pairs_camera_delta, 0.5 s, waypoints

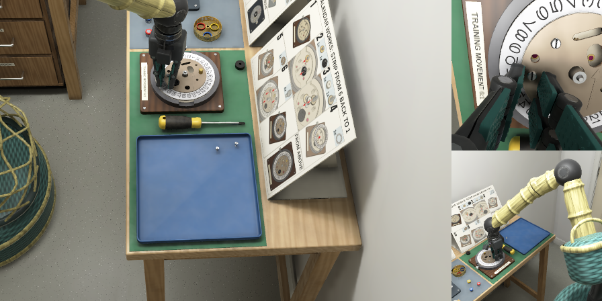R -147 -185 1680, -9 58 81, 98 19 -3, 17. Camera 1396, 7 -53 -85

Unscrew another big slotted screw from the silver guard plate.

position x=-12 y=-10 z=+4 rotation rx=-4.8 ry=+29.4 rz=+48.0
